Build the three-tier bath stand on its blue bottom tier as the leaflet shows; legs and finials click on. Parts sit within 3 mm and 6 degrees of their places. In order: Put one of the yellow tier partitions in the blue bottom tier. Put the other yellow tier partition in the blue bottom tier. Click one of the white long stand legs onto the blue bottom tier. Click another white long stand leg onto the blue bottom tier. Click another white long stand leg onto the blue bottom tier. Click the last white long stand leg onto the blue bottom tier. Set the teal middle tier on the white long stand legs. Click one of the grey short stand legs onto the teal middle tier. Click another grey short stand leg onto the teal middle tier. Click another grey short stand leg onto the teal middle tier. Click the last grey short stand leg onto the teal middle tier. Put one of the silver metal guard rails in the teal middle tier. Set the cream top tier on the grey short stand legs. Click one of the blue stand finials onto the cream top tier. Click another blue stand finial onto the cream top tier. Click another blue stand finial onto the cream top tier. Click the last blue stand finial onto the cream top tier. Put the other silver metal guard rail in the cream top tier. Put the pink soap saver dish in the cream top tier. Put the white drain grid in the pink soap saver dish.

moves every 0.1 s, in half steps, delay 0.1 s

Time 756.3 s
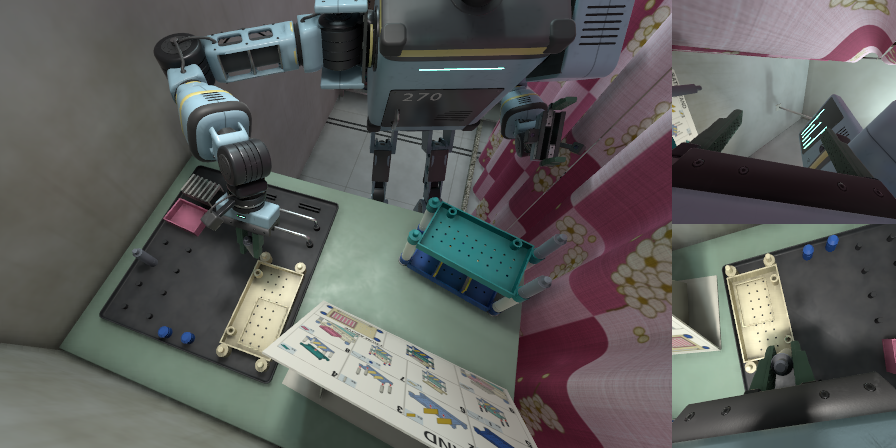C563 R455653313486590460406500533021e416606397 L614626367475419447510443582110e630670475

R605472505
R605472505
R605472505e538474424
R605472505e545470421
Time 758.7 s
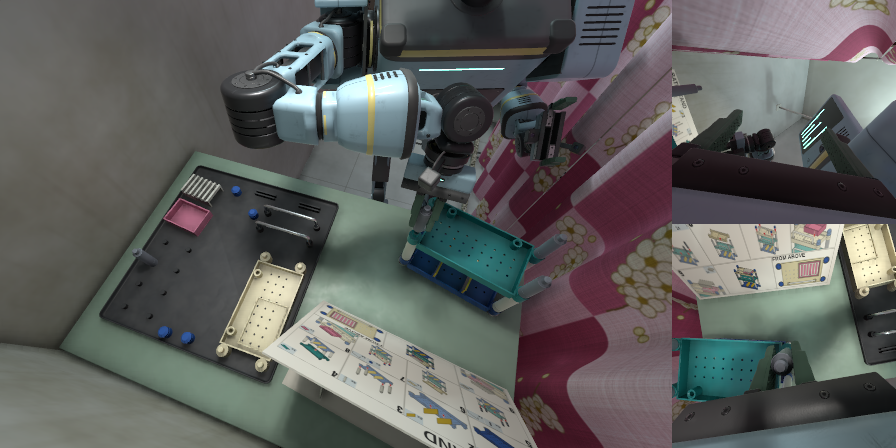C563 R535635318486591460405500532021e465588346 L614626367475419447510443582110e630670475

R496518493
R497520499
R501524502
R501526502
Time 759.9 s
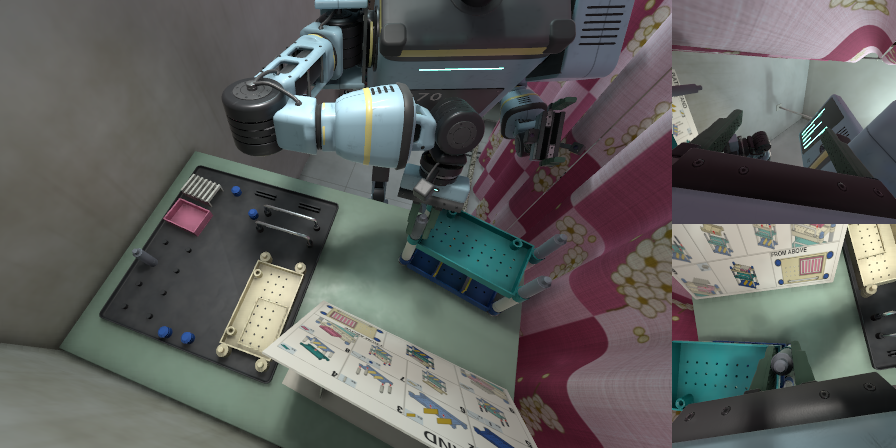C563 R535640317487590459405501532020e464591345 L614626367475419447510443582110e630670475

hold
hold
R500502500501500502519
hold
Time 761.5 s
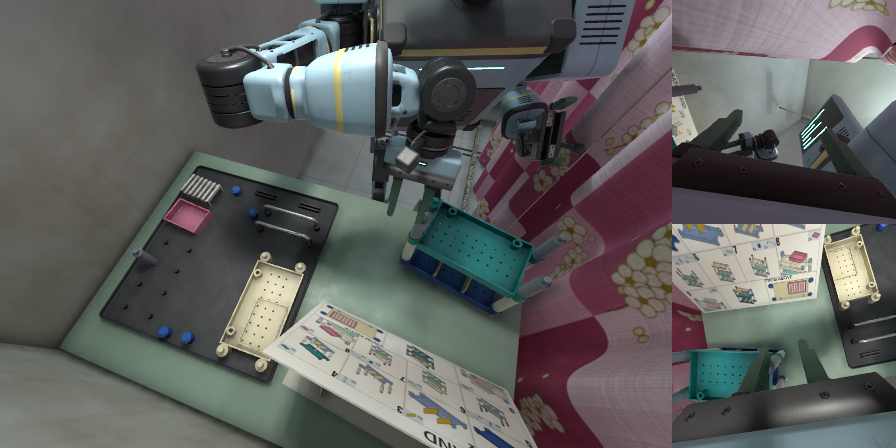C563 R520623317486591460406501535039e452585354 L614626368475419447510443582110e630670475

R388526500501506502500
R390528499500506500500
R390528499500508500500
R390528499500508500500
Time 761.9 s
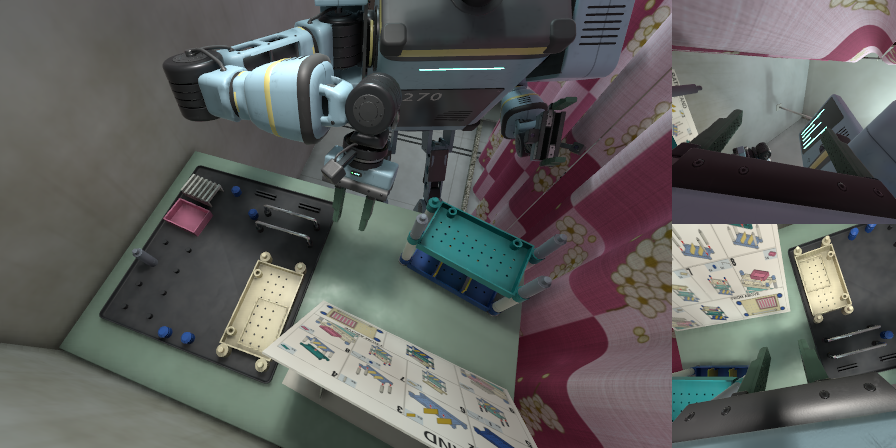C563 R495629316484591461408501540039e434593368 L614626368475419447510443582110e630670475

R391528501501508502500e438528574
R391528501501508502500e446524577
R390526499500508500500
R390526499500508500500
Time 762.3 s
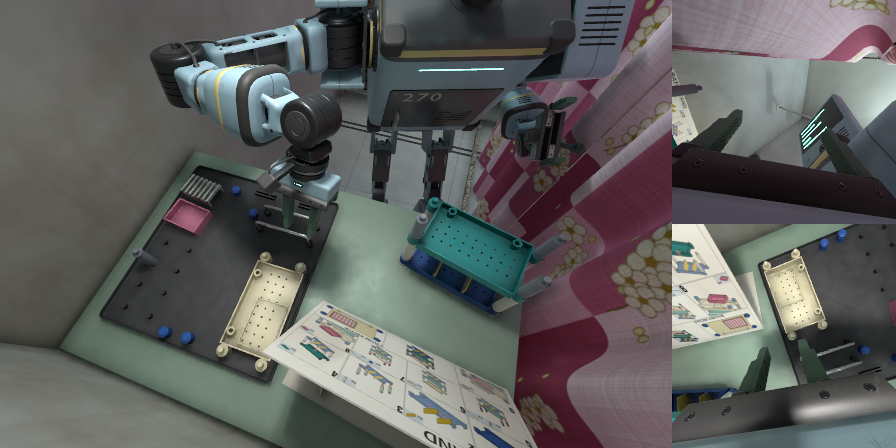C563 R471635316481591462411501545039e422599384 L614626368475419447510443582110e630670475

R391526501500506500500
R391526501500506500500
R388526500501508502500
R390528499501508502500
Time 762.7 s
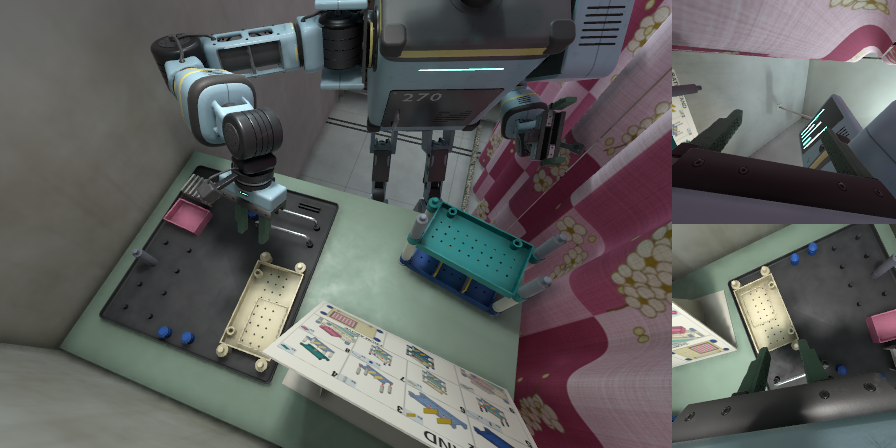C563 R447641316479591463413500550039e416604399 L614626368475419447510443582110e630670475

R390528499498508501500
R391526501498508501500
R391526501500508500500
R391526501501508502500
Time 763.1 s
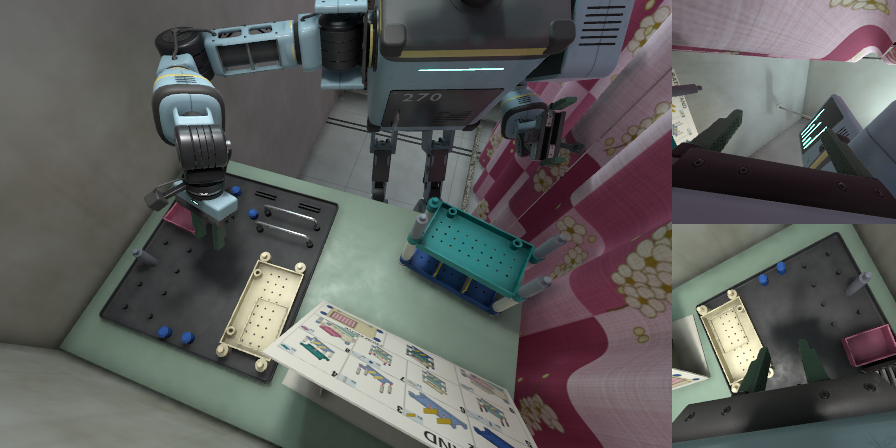C563 R424646315478591465416501555039e414607409 L614626368475419447510443582110e630670475

R388526500501508502500
R390526499500506500500
R391526501498506501500
R391526501499508503500
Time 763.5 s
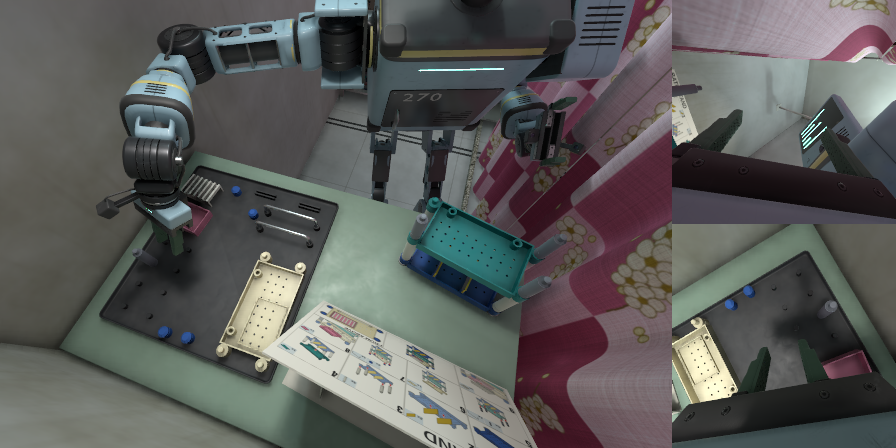C563 R400652315476591466419501559039e413608412 L614626367475419447510443582110e630670475

R394526500501508502500
R411524500500506500500
R432524500500504500500
R458522500
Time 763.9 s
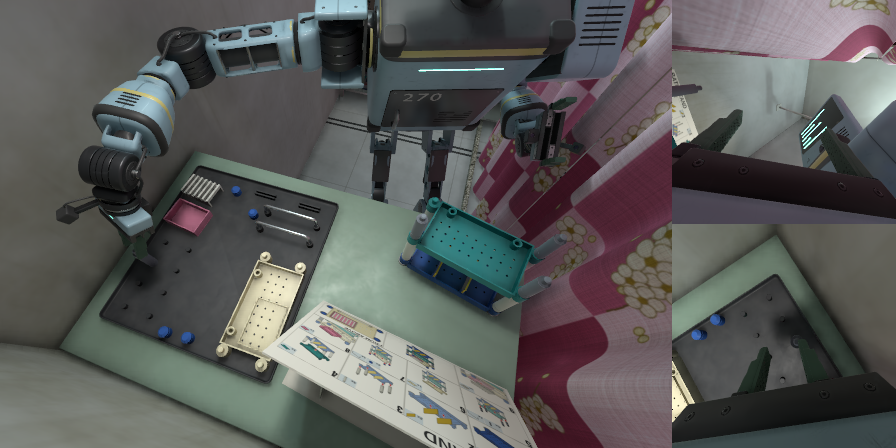C563 R380658315474591467422501563039e414609408 L614626367475419447510443582110e630670475

R478520499499502503500
R491514499
hold
hold
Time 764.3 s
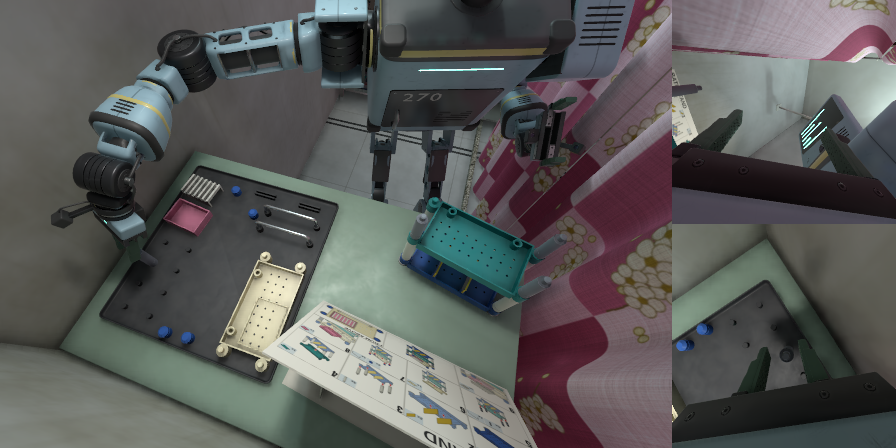C563 R377661315473591467422500563039e414610407 L614626367475419447510443582110e630670475

hold
R500500500
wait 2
R500516500
R500534500502500499500
R500552500
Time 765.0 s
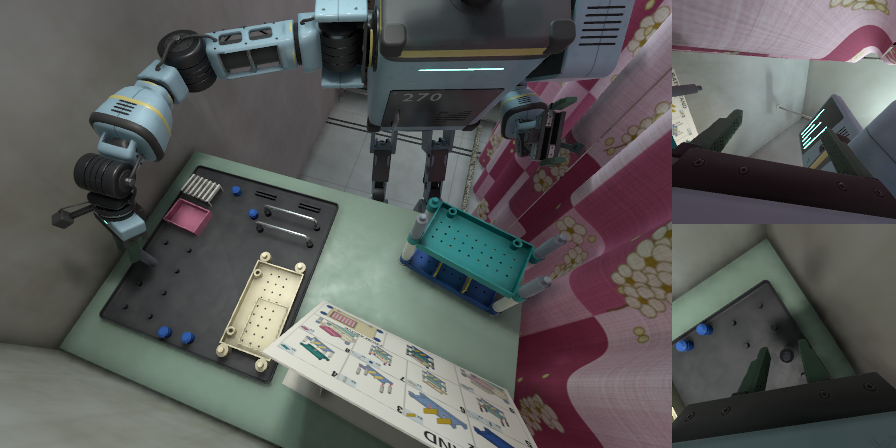C563 R377663315473591467423500563039e414610407 L614626368475419447510443582110e630670475

R500560500
R501552502
R501534502
R500516500
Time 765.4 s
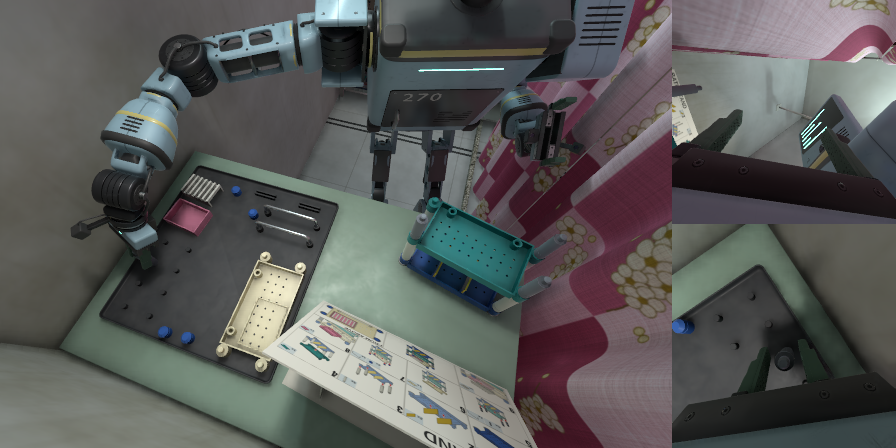C563 R377675315474591468423500563039e414612406 L614626367475419447510443582110e630670475

R500506500
hold
hold
R500500500500500500460
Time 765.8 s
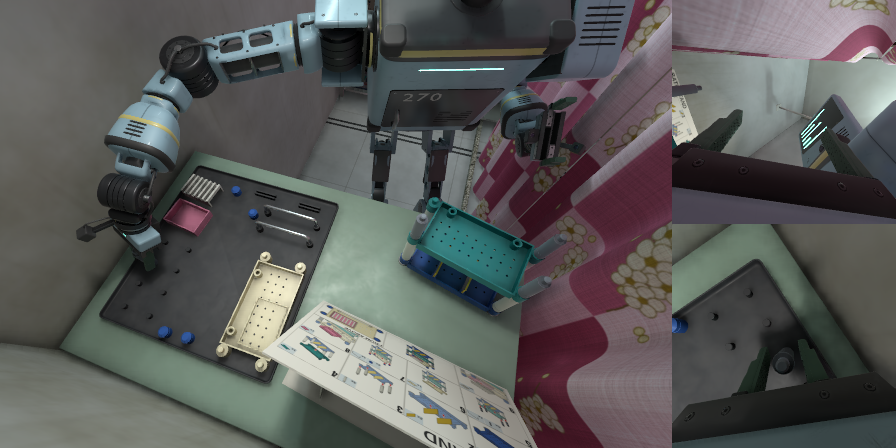C563 R377676315474591468423500563039e414612406 L614626367475419447510443582110e630670475

hold
hold
hold
hold
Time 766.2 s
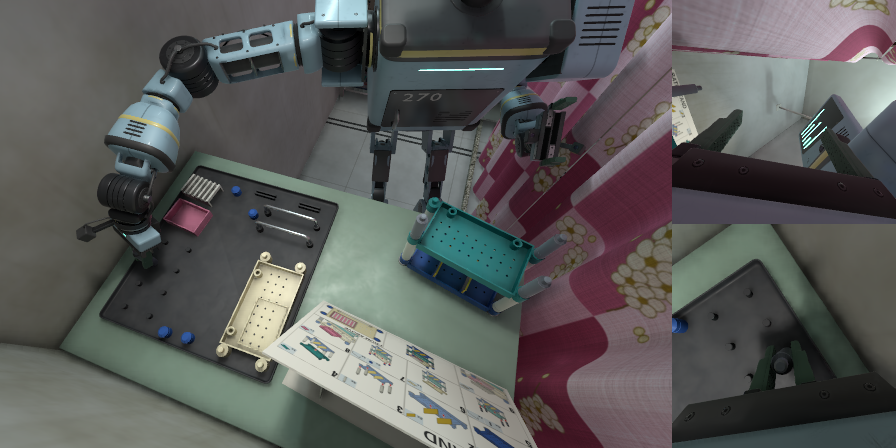C563 R377676315474591468423500563021e414612406 L614626367475419447510443582110e630670475

hold
R500486500
R506472500
R524462502
R546460506
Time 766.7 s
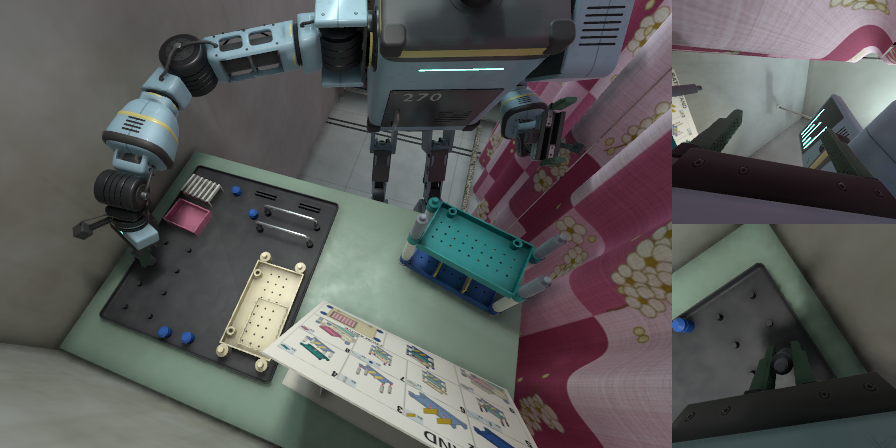C563 R379671315473591468423500563020e414611407 L614626367475419447510443582110e630670475

R577464508500498500500
R599472511499498498500
R609478512
R609478512501498497500
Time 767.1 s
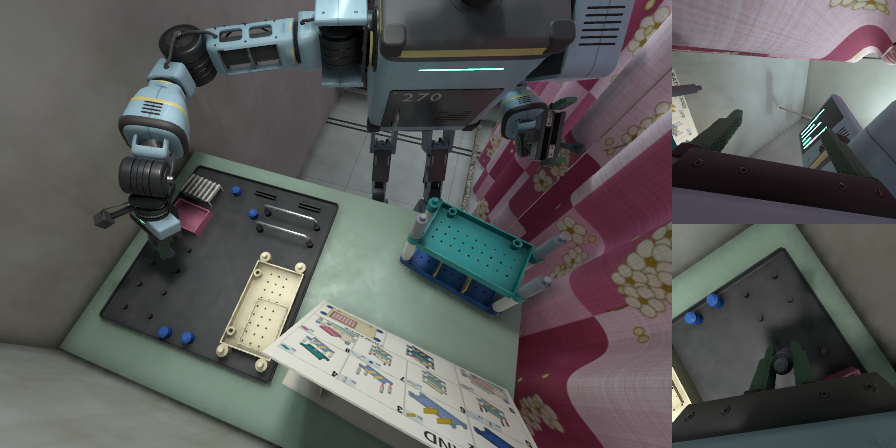C563 R399664318474591467422500563020e413610413 L614626368475419447510443582110e630670475

R609478512
R609478512500498500500
R611478511500498500500
R611478511
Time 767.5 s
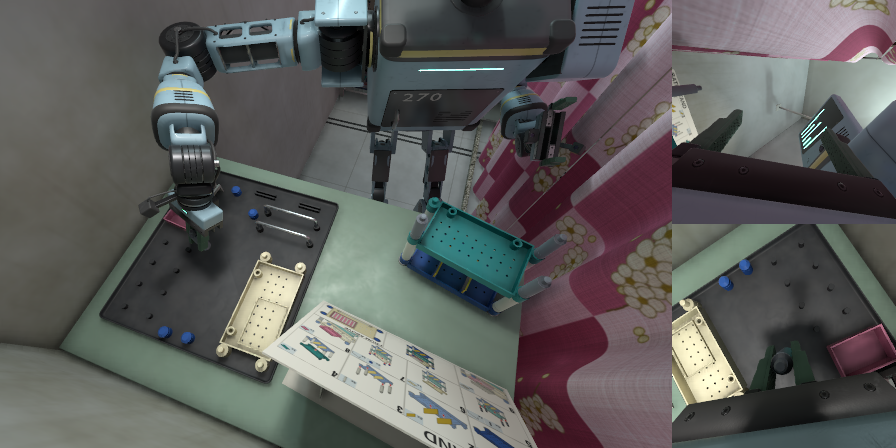C563 R422659321474590466421500561020e413609413 L614626367475419447510443582110e630670475

R611478511501498497500
R611476511501496497500
R610476513e505492452
R609476512500498500500
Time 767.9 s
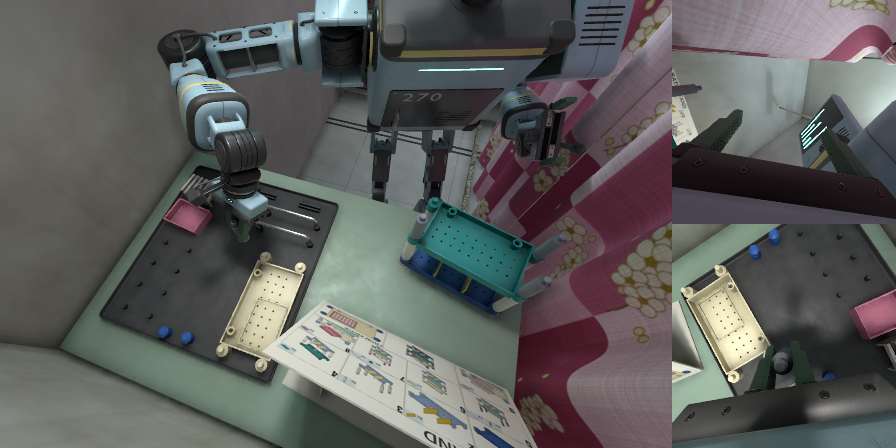C563 R446654324475591466420500560020e414609405 L614626367475419447510443582110e630670475

R609474510500498500500
R609478512502498499500
R609478512
R610478513500498500500
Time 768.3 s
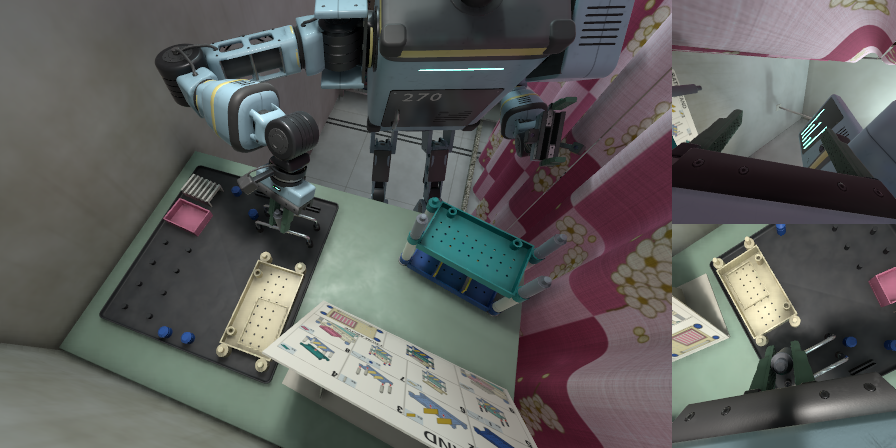C563 R469649327475591466419500559020e419607389 L614626367475419447510443582110e630670475

R609476512e548482406
R609476512502498499500e558472404
R609476512502496499500e569452409
R609476512e577434417
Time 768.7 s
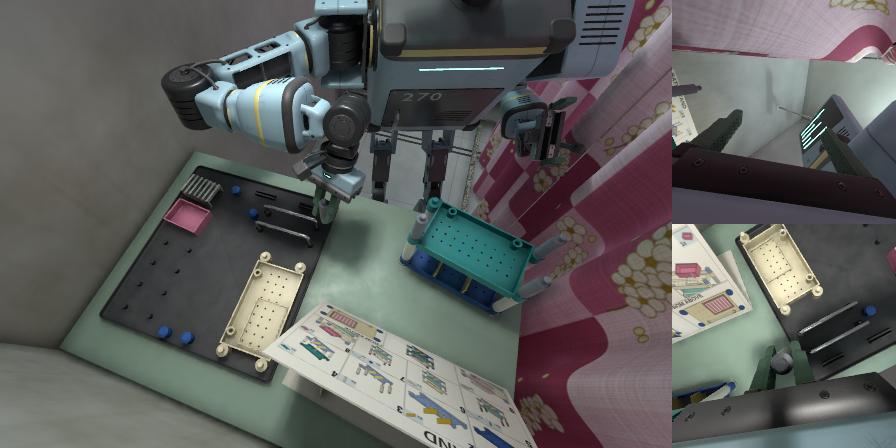C563 R493643330476591466418500557020e432601368 L614626367475419447510443582110e630670475

R608474514e587420426
R608474514499498498500e593420439 Le498500501
R609476512e600428447
R609476512e605450450
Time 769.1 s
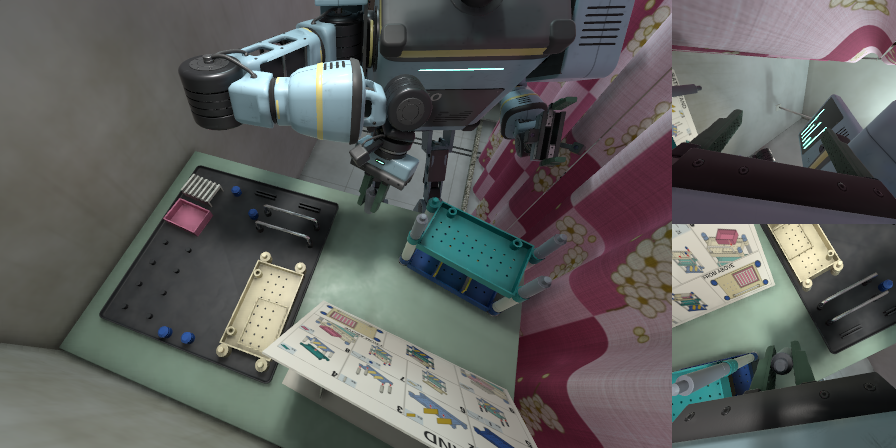C563 R517638333476591465417500556020e452584354 L614626367475419447510443582110e630670475

R608476512500498500500e607450462
R605478511e608444476
R590482510e592460484
R573488509499498498500e570482487
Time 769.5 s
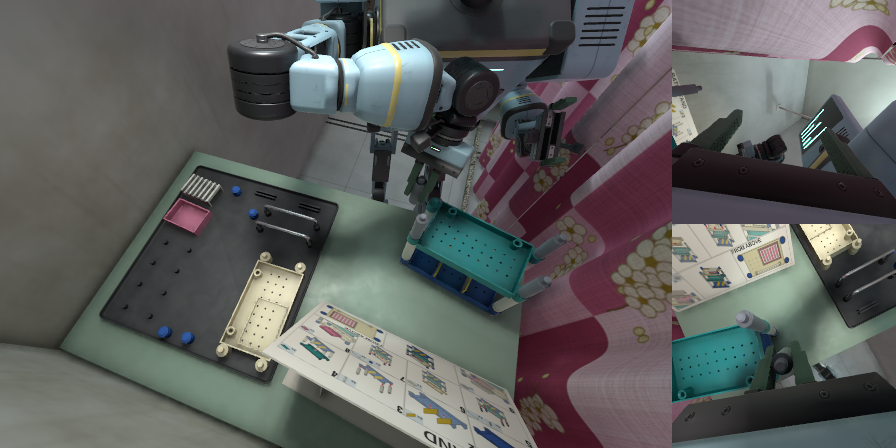C563 R539633336476591465417499556020e475574347 L614626368475419447510444582110e630670475

R550498504e547496490
R530504502e532500494
R515502501
R506502500
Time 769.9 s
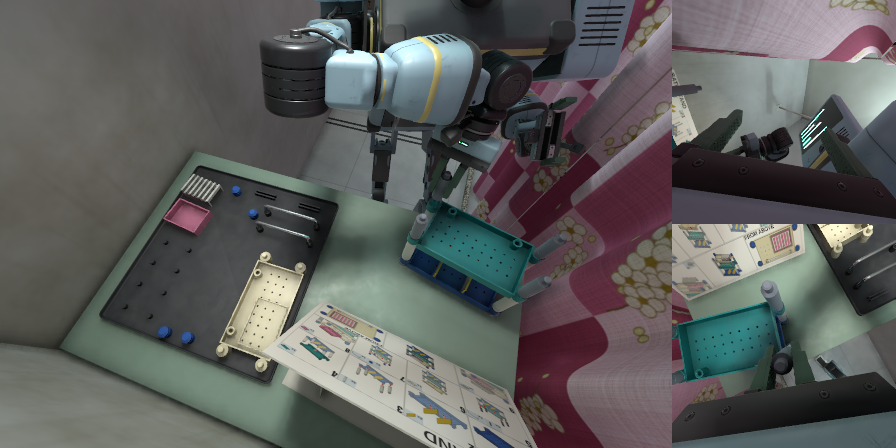C563 R547634337477591465417500555020e483573346 L614626367475419447510443582110e630670475

hold
hold
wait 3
R497510503
R495520504
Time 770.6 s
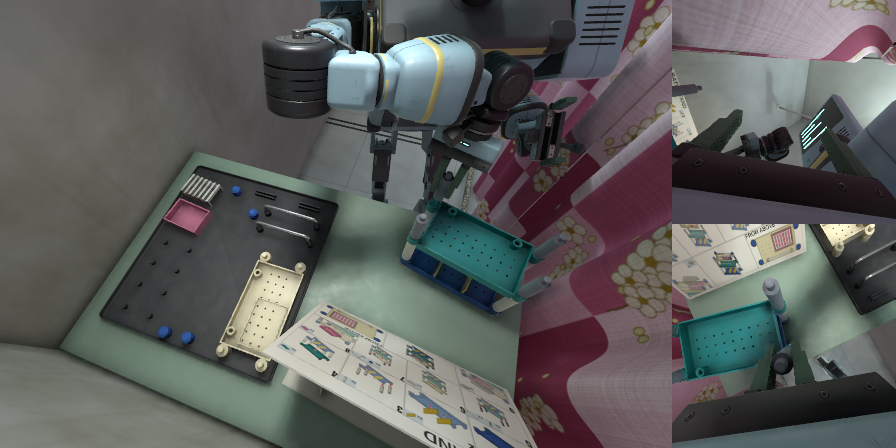C563 R547634337477591465417500555020e483574346 L614626367475419447510443582110e630670475

R497524503
R500522500
R500524500
R498526501
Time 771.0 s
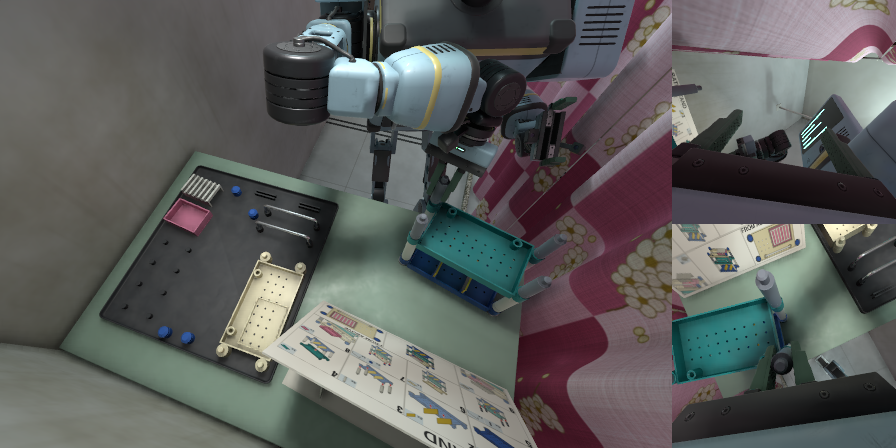C563 R546639337477591465417500555020e483577344 L614626367475419447510443582110e630670475

R498528501
R498532501
R498534501
R497532499
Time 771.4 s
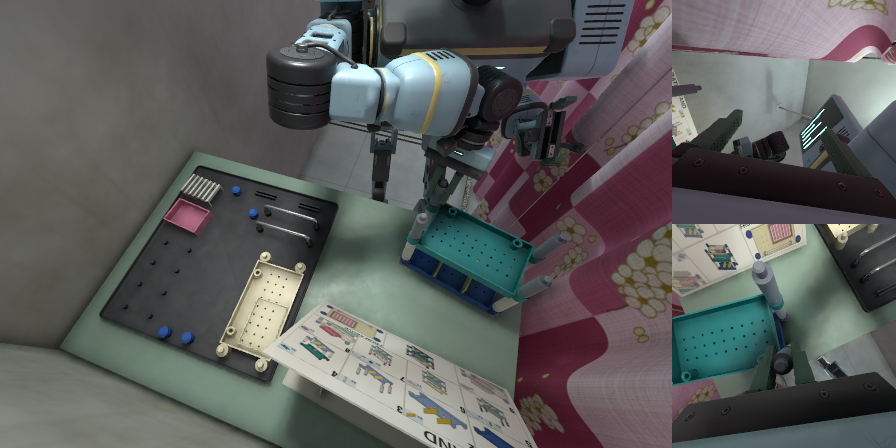C563 R547640337477590464417501555020e484577344 L614626368475419447510444582110e630670475

R497520499
R497506499
R497502499
hold
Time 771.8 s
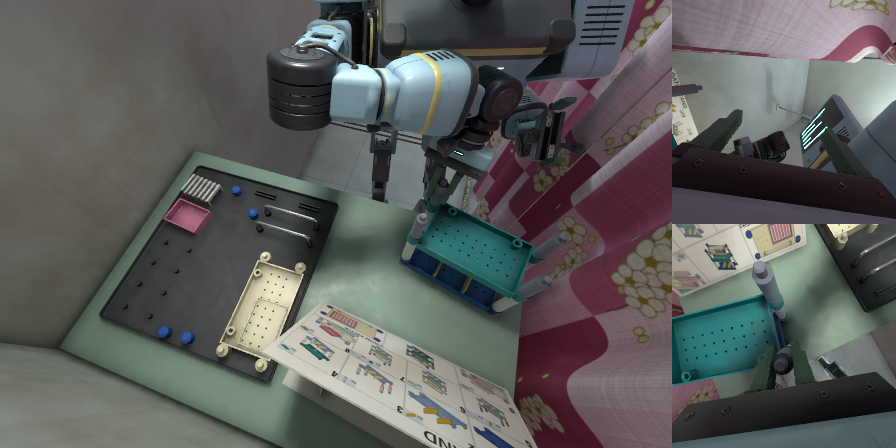C563 R546640337477591465417501555020e483577344 L614626367475419447510443582110e630670475

hold
hold
R498502501501498502515
R498498501
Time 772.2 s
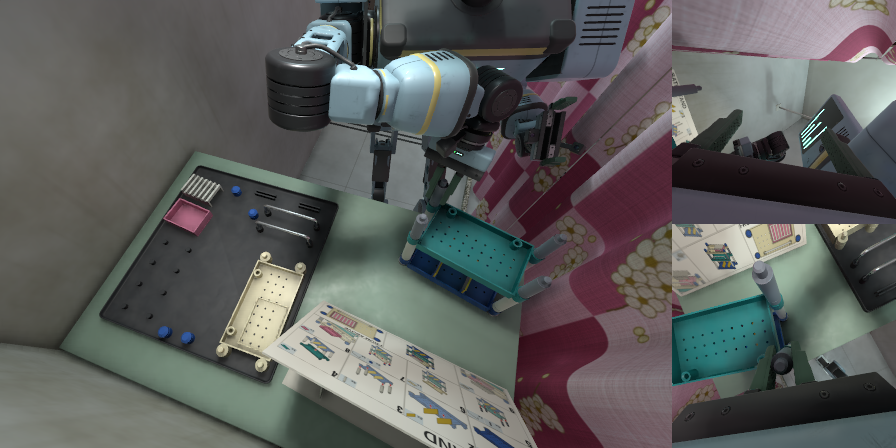C563 R546641337477591465417501555021e483577344 L614626368475419447510443582110e630670475

R500490500500500500500
R502478499
R500464500
R497448499
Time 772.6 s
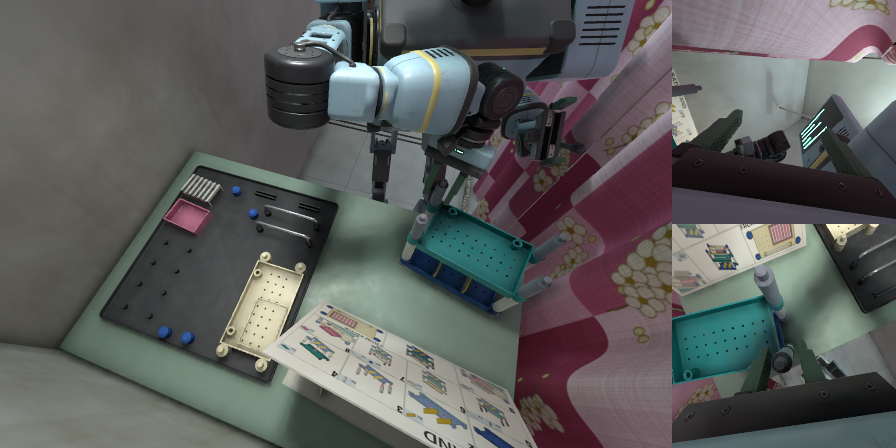C563 R546637337477591465416500555035e482575345 L614626367475419447510443582110e630670475

R487430498502506499500e482464521
R472426499503514497500e468464525
R449458500505522496500e449488519
R430502498509530495500e436508515
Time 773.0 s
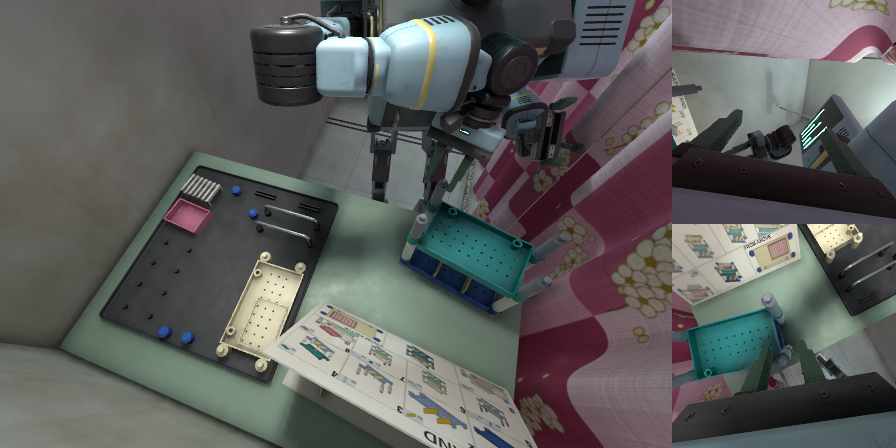C563 R542623337476592468420501560035e476570350 L614626368475419447510443582110e630670475

R421530497508534493500e427524514
R421538497508534491500e425534515
R422544499508534491500e422540518
R422542499508534491500e424536526
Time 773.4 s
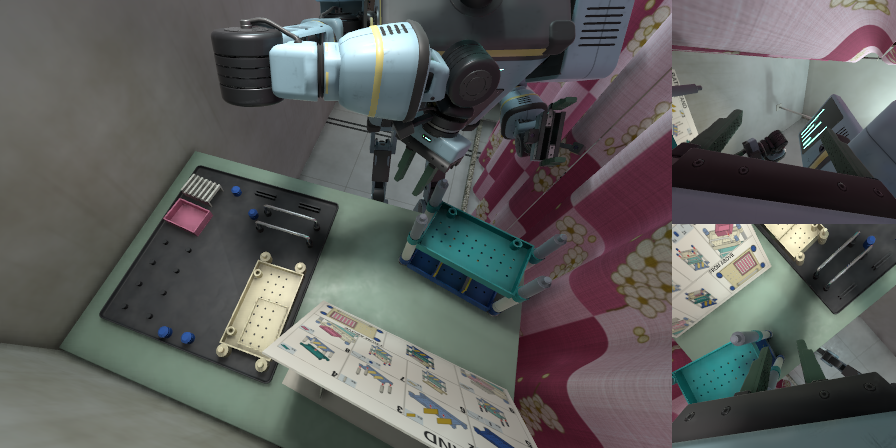C563 R525629336475595479437501578035e459576353 L614626367475419447510443582110e630670475

R422544499508534491500e426536531
R423542497506534492500
R423542498506534492500
R423542498503534491500
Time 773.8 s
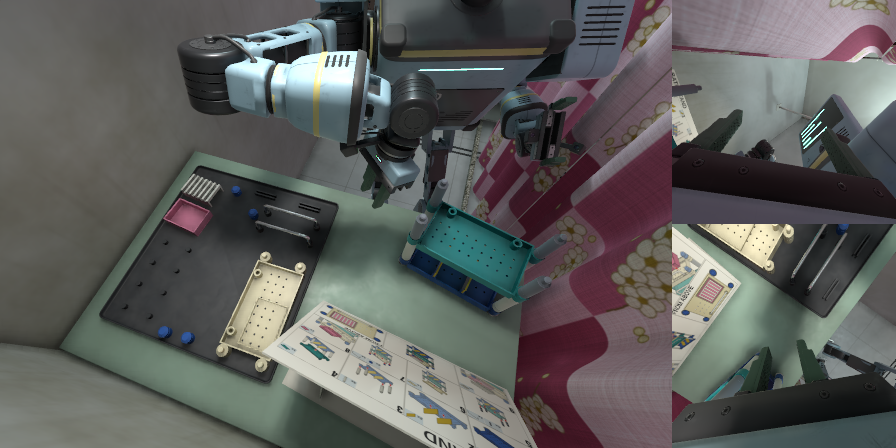C563 R508639335478597490459500591035e443585361 L614626367475419447510443582110e630670475

R425542496502534489500
R425542496503534491500
R425542496503534491500
R425542496501534489500
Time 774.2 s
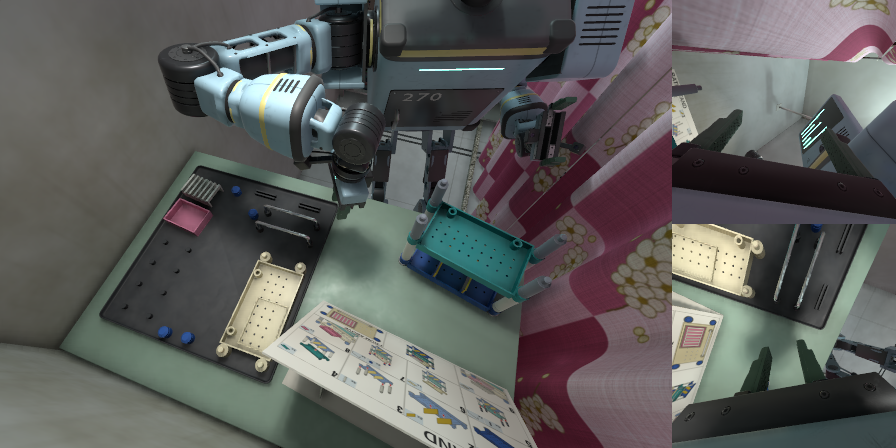C563 R492648334484599498484500599035e430594372 L614626367475419447510443582110e630670475

R423542497501534489500e452528565
R425542496499534490500
R427540495499534490500
R427542495499534490500
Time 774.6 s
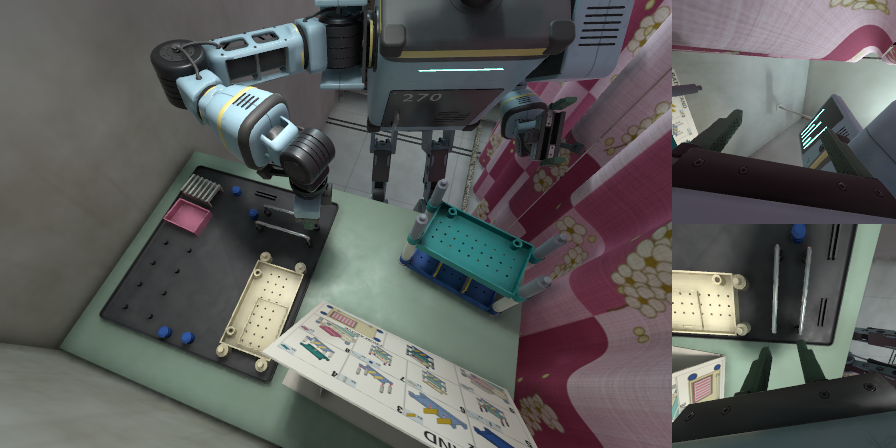C563 R475657333493600501510500599035e421601386 L614626368475419447510443582110e630670475

R437536494497528492500
R450530496498522494500
R465524497499516496500
R478520499499510496500
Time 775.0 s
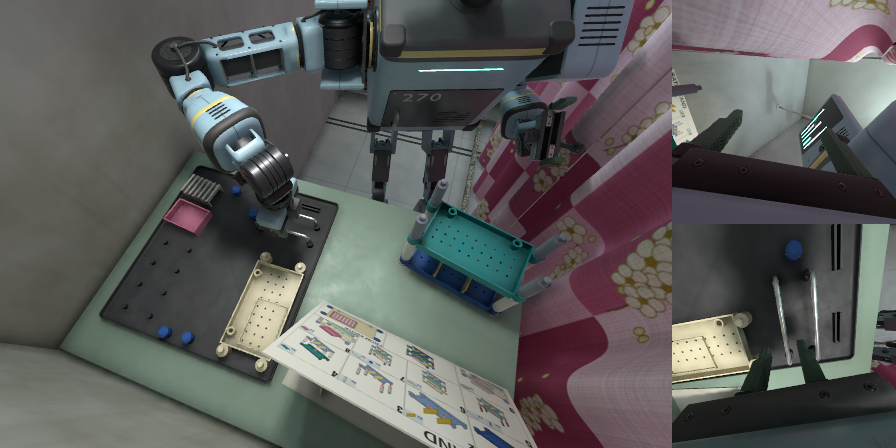C563 R463664332499600501530499595035e417605395 L614626368475419447510443582110e630670475

R489510499
R496504499
hold
R502500499
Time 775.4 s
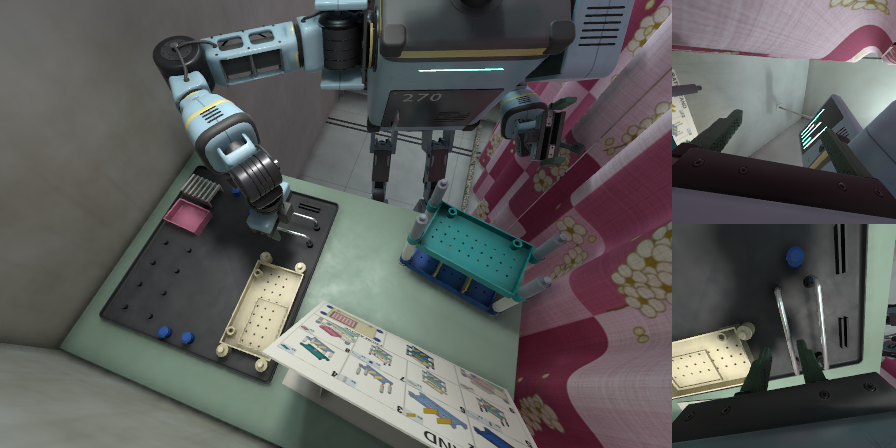C563 R461666332500600500533500595035e417606396 L614626367475419447510443582110e630670475

hold
hold
hold
R498504511500500500486
R496506520
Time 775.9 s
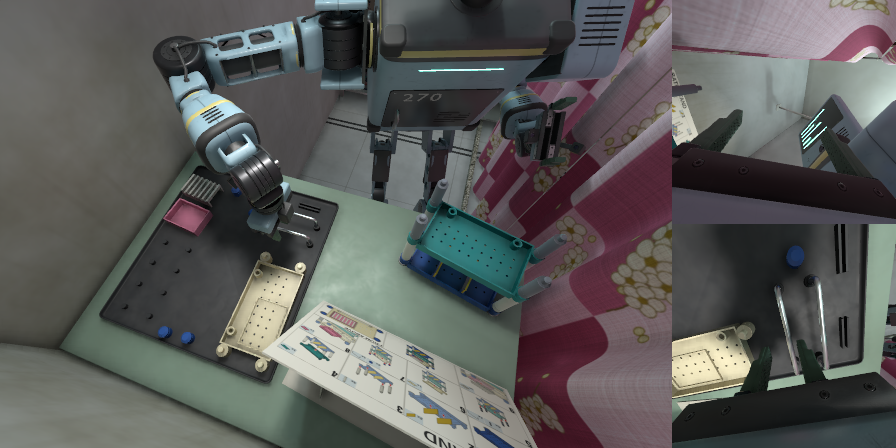C563 R461666332500600500532500595035e416606396 L614626367475419447510443582110e630670475

R496510514
R499514504
R500522500
R498530501
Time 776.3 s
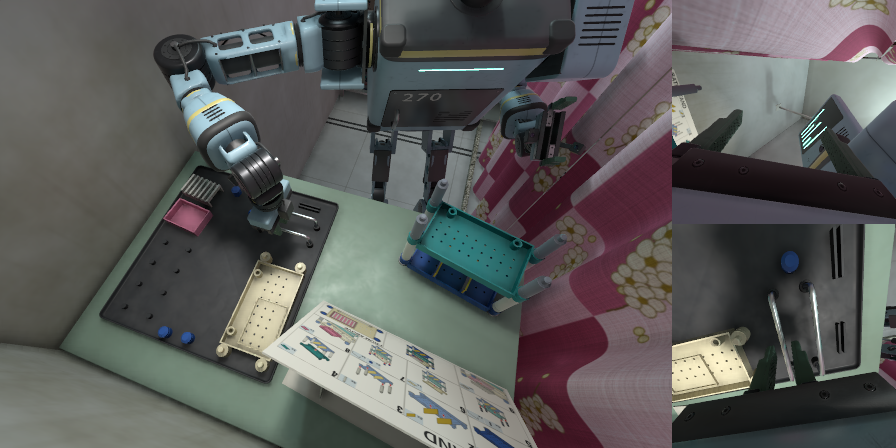C563 R460669334500600500532500595021e416607398 L614626368475419447510443582110e630670475

R499528503
R501518502
R500508500
hold
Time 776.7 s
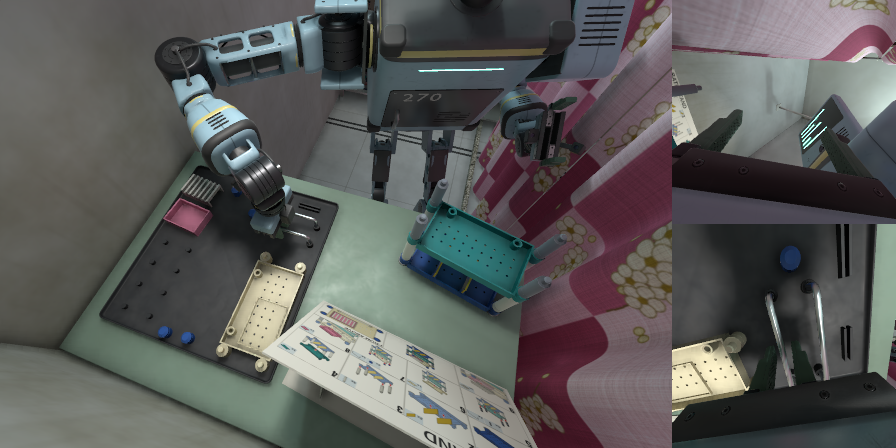C563 R460674335500600500532500595021e416608398 L614626368475419447510443582110e630670475

hold
hold
R500500500498500501478
hold
hold
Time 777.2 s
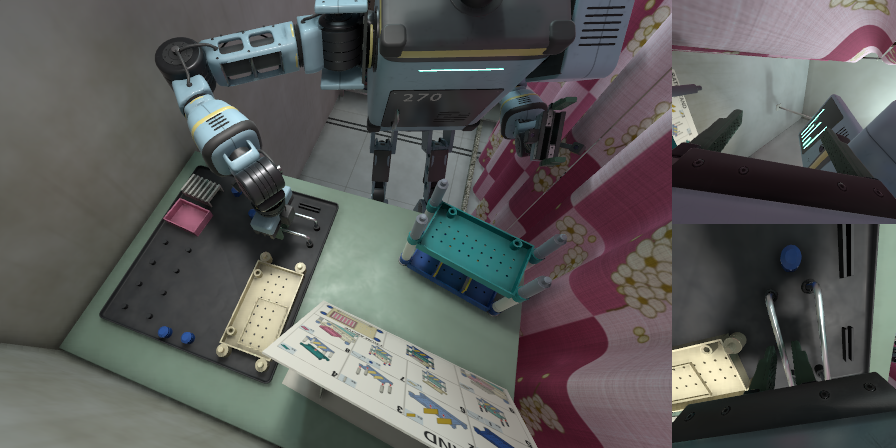C563 R460674335500600500532500595009e416608398 L614626367475419447510443582110e630670475

hold
hold
hold
R500486500
R504470499
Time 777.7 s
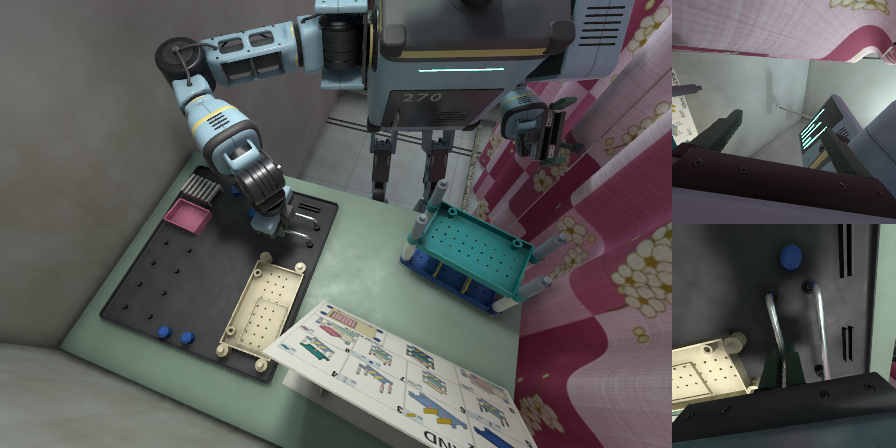C563 R460673335500600500532500595006e416608398 L614626367475419447510443582110e630670475

R514452497500502500500
R527438497e505478484
R549428494502504499500
R571424491502504499500
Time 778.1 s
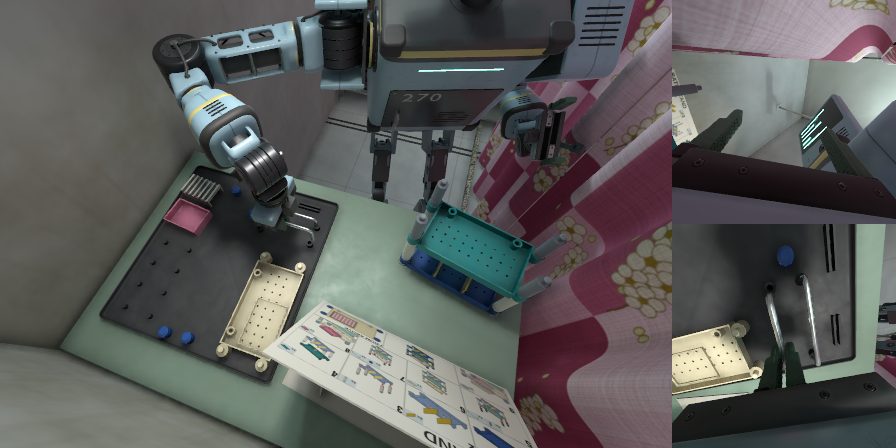C563 R466660334500600500534500594006e417604395 L614626368475419447510443582110e630670475

R581424490500504500500
R583424489500506500500
R582424491500506500500
R582422491500504500500e543446441
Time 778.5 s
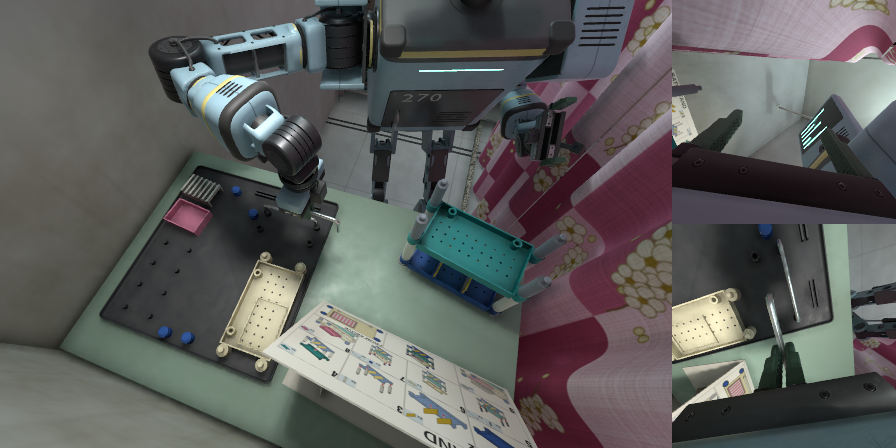C563 R484644332500600500538500593006e424596381 L614626367475419447510443582110e630670475

R581422490500504500500
R581422490500506500500
R581424490499506498500
R581426490499506498500
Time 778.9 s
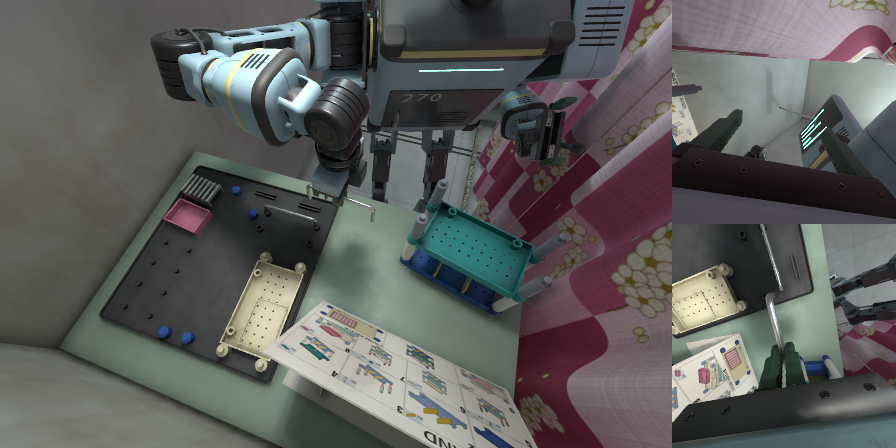C563 R501627331500600499541501591006e435584370 L614626367475419447510443582110e630670475

R585430490500504500500e569444455
R592440490500504500500e576446457
R602464489500506500500e582458455
R607488487500508500500e588470453
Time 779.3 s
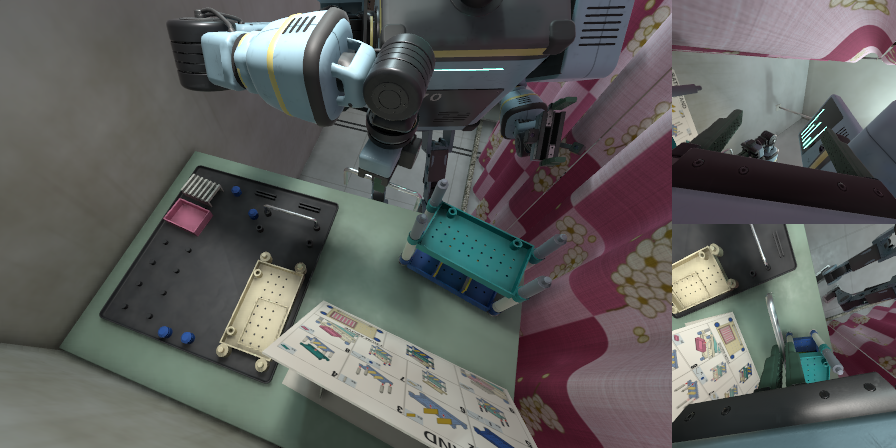C563 R521615329499600500545500589006e451573360 L614626368475419447510443582110e630670475

R609496486500508500500
R612500488499506498500
R612502488499506498500
R610502488497506499500
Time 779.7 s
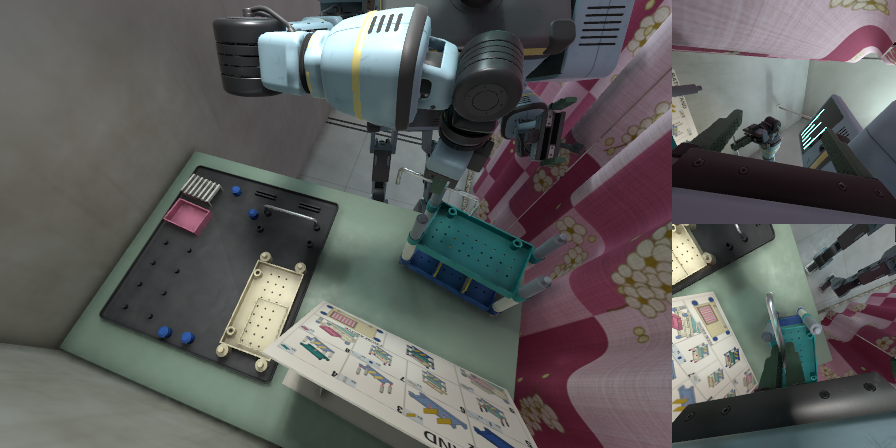C563 R545614326500600501549500587006e472570351 L614626367475419447510443582110e630670475

R610504488497506499500e603490480
R606512489497506499500e600496485
R582546491500506500500e575514485
R551580493500504500500
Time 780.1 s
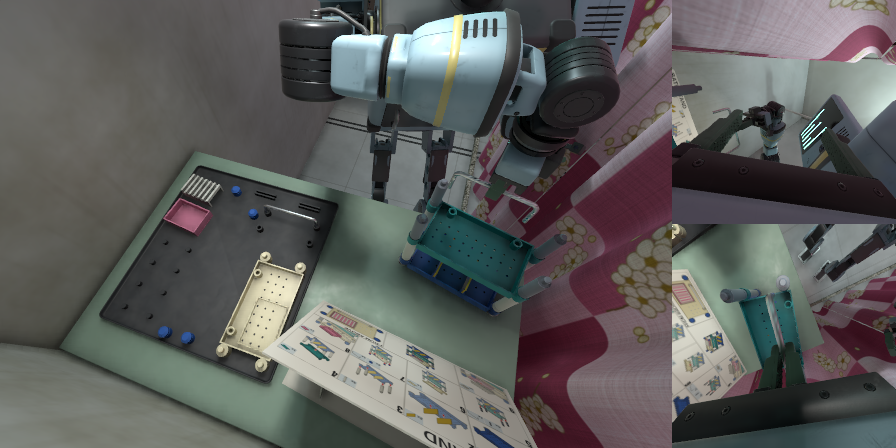C563 R567619325499600500553500585006e493570347 L614626368475419447510443582110e630670475

R525586494
R512572498
R504550501
R503532501
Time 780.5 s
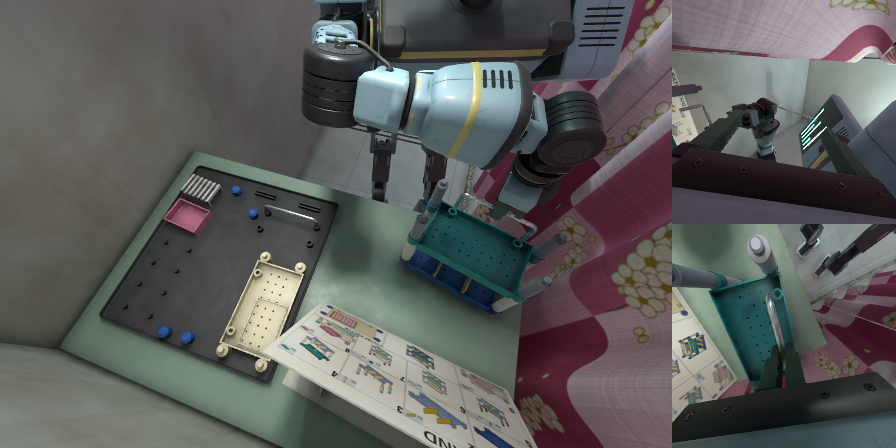C563 R571634324500600500554500584006e496577343 L614626367475419447510443582110e630670475

R500516500
R500508500
hold
hold
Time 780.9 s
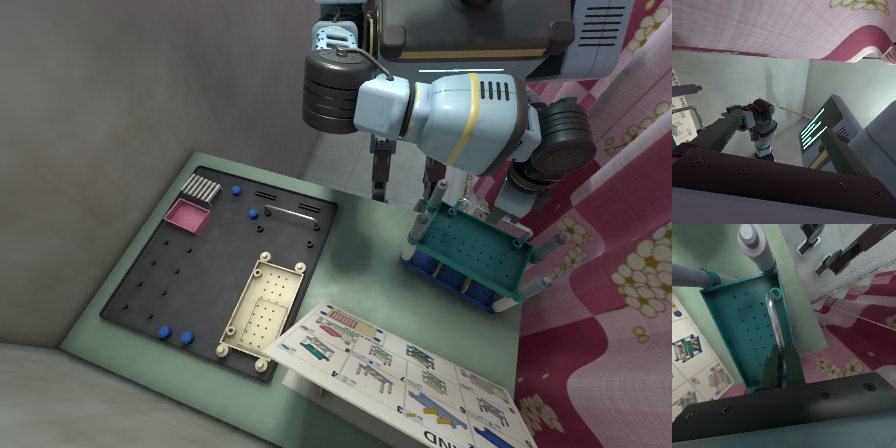C563 R571637324500600500554500584006e496578343 L614626367475419447510443582110e630670475

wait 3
R501504502
R504508505502500499500
R504514505
R501520502
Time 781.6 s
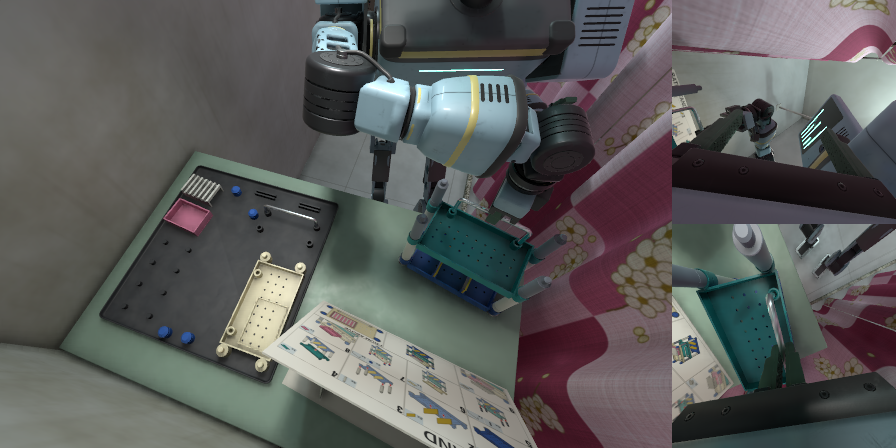C563 R572638325500600501554499584006e496579342 L614626367475419447510443582110e630670475

R500524500
R499522498
R500516500
R500512500
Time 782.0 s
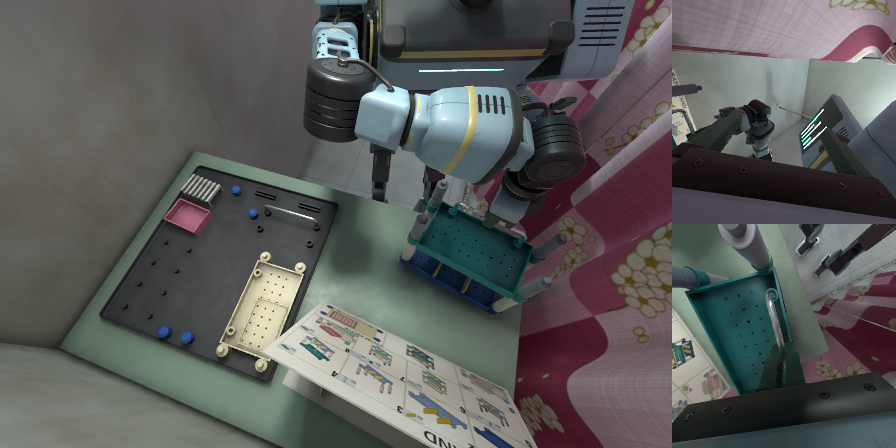C563 R572643325500600501554499584006e496581342 L614626367475419447510443582110e630670475

hold
hold
hold
R500500500501500502510
hold
